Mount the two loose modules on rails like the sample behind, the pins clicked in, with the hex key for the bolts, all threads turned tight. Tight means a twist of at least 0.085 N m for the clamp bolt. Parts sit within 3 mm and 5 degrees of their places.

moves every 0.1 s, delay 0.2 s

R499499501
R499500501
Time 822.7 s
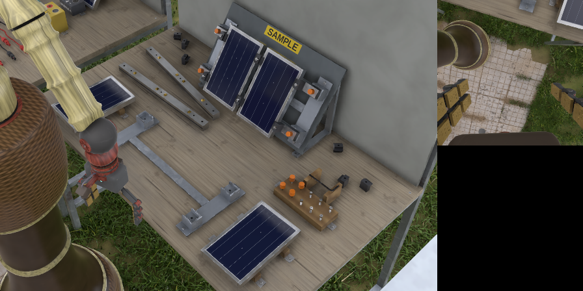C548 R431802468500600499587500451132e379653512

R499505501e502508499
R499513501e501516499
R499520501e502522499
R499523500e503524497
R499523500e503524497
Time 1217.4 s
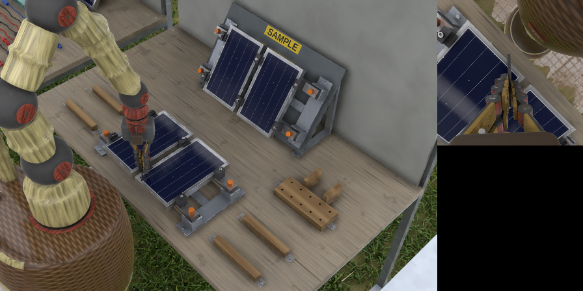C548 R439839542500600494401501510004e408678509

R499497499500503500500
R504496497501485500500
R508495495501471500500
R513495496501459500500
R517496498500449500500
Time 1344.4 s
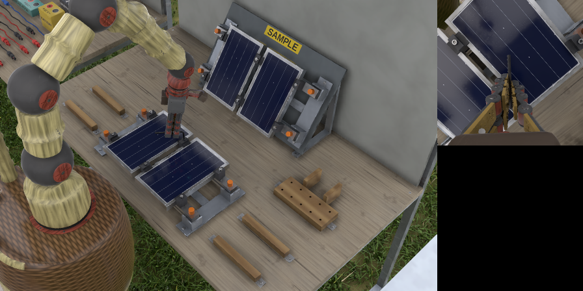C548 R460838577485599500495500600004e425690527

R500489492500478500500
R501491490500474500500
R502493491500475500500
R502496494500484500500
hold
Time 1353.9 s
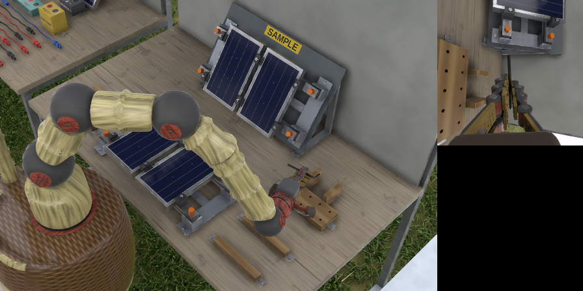C548 R563832525548526584515404522004e472723475

R510546510
R503532509
R498515507
Re498511504
hold
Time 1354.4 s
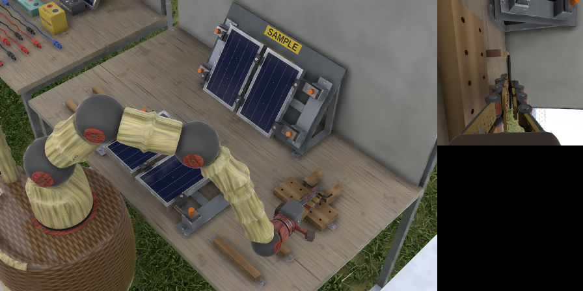C548 R573854526561517578513401511004e482749477

hold
hold
R499499501
R499499502
R498498503
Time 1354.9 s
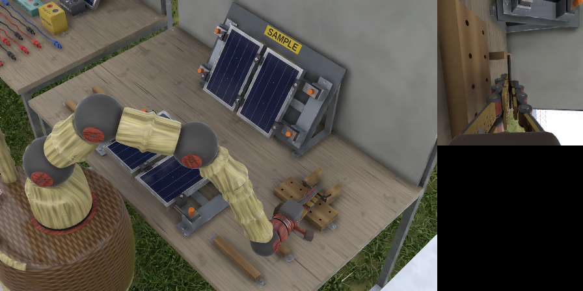C548 R572855527561517578513402511004e482750478

R497498502
hold
hold
R500498500
R503498504
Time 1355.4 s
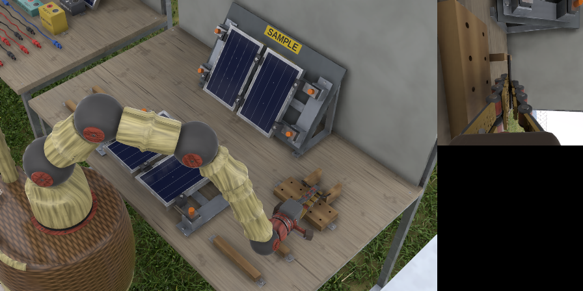C548 R572855528561517578513402511004e482750479

R506498509
R509498513
R511498515
R511499516
R509500513
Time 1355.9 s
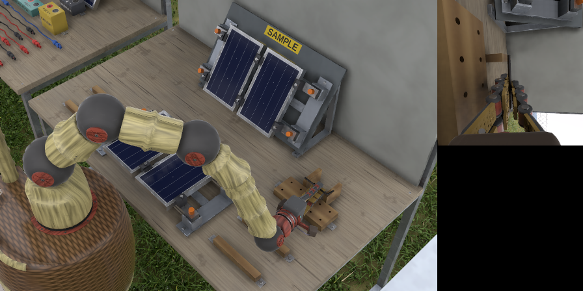C548 R575855532560517578513402511004e483751481

R504502508
R500504503
R498503500
Re499508500
hold
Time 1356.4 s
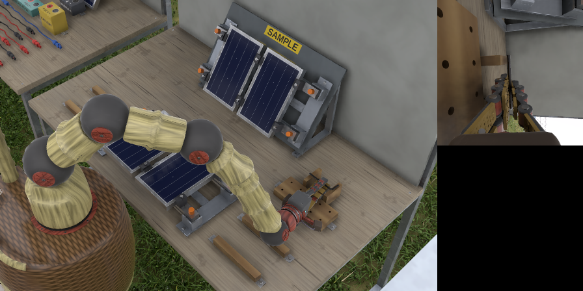C548 R579856537561516578512401511004e485754484

hold
R498500500500500500512
hold
R498500500500500501500
hold
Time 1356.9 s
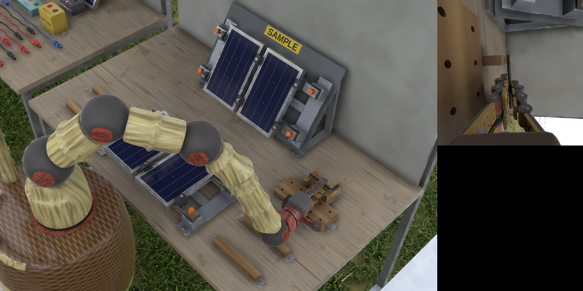C548 R579857537561516578512401511004e484755484

hold
hold
hold
hold
R498497498
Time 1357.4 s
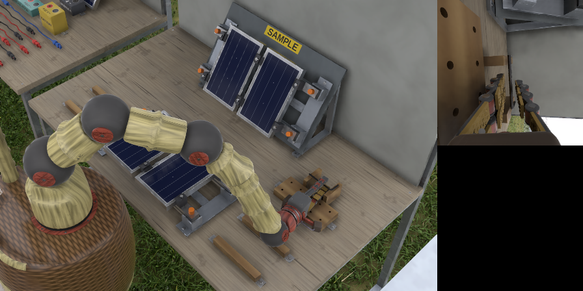C548 R579857537561517578513401511018e484755485

R492497491
R485495483
R481487479
R480477478500500500532
R484463482
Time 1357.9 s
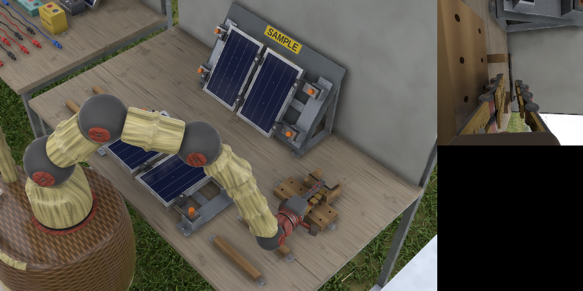C548 R575856532561517578513401511018e483753482

R488452486
R492456491
R494469495
R497484498
hold
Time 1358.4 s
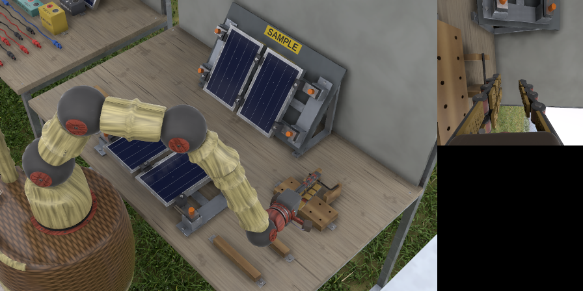C548 R568837523561517577513402512036e476735477

R499497500
hold
R498497500
hold
hold
